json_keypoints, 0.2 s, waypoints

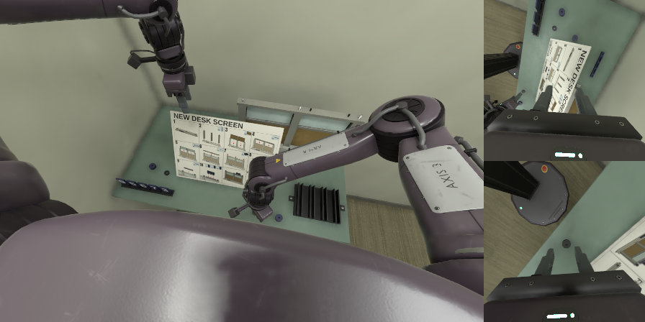R 287 2 70, 0 -1 -100, 70 71 0, 41. L 499 272 358, 0 -1 -100, 97 24 0, 46. Base. Camera 107 25 773, 47 9 -88, 19 -98 1
{"right": {"points": [286.4, 3.1, 189.8, 265.6, -19.7, 70.0, 308.2, 23.3, 69.7]}, "left": {"points": [498.8, 272.7, 478.2, 531.5, 279.8, 358.2, 467.2, 264.2, 358.1]}, "base": [0.0, 0.0, 0.000]}

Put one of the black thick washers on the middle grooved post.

{"right": {"points": [294.4, -0.6, 187.8, 272.1, -22.3, 68.0, 315.0, 20.4, 67.6]}, "left": {"points": [508.2, 267.6, 476.2, 540.5, 275.4, 356.2, 476.1, 259.9, 356.1]}, "base": [2.0, -1.7, -0.003]}
